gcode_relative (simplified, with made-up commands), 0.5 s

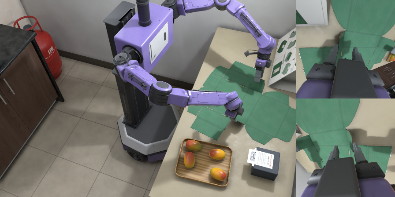R 631 -98 890, 15 34 -93, -4 -94 -35, 47. L 647 198 891, 12 -35 -93, -5 -94 35, 47. Base. Camera 786 -1059 2251, -36 49 -79, 86 51 -7

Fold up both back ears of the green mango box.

T1 G91 G1 X0.1 Y0.9 Z0.0 A0.3 B-0.2 C0.0 S46.4
T2 G91 G1 X0.0 Y-0.3 Z0.5 A-0.1 B-0.1 C0.0 S46.4
